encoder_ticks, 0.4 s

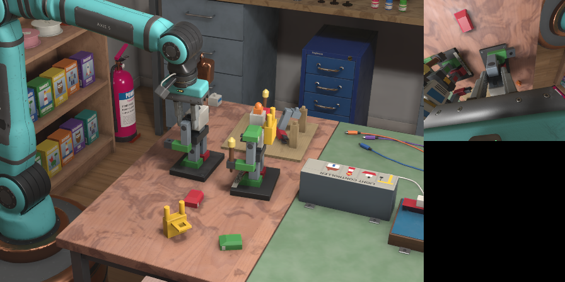R joints 29 -2 99 8 83 -95, 583 -253 162, 6 12 -99, -91 42 0, 30. Camera 607 -1789 937, 2 88 -48, 100 -3 0
2374,2030,3178,2134,2987,971,30

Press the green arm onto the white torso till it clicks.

2354,2029,3149,2133,3016,995,30
